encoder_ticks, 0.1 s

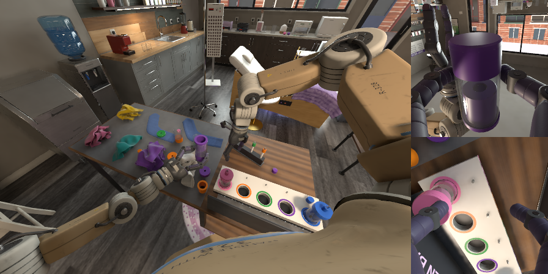R joints 108 34 -127 102 -61 9 -136, 381 -282 1023, 0 0 -100, 36 -93 0, 69, tips 0 -43 146, 0 43 146. L joints 44 13 -87 82 11 6 -43, 404 -133 1081, 35 -94 0, 94 35 0, 42, tips 0 27 145, 0 -31 146. Torso joints 640. Base. Head -22 46. Camera 76 -19 1513, 65 -27 -71, -38 -93 0
3271,2439,603,3204,1358,2155,498,69,0,-43,146,0,43,146,2551,2196,1059,2983,2176,2113,1561,42,0,27,145,0,-31,146,640,0,0,2048,1797,2570

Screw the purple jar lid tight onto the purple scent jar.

3272,2443,602,3206,1358,2153,496,69,0,-43,146,0,43,146,2552,2193,1058,2982,2176,2110,1560,27,0,-1,133,0,11,128,640,20,45,2047,1798,2570
